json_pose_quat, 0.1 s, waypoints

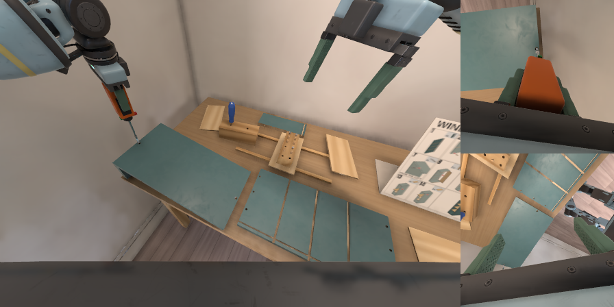R 462 -189 423, -6 17 -98, -94 -35 0, 108. L 594 326 315, 9 21 -97, 69 69 22, 42. Base. Head 0 50. Camera 183 0 565, 64 0 -77, 0 -100 0
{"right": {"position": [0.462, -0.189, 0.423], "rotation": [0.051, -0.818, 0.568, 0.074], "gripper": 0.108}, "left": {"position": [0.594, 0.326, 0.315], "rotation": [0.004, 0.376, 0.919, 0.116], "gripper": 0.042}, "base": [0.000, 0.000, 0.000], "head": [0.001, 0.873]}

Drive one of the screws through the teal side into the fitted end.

{"right": {"position": [0.462, -0.189, 0.424], "rotation": [0.050, -0.818, 0.569, 0.074]}, "left": {"position": [0.595, 0.328, 0.302], "gripper": 0.033}, "head": [0.006, 0.875]}
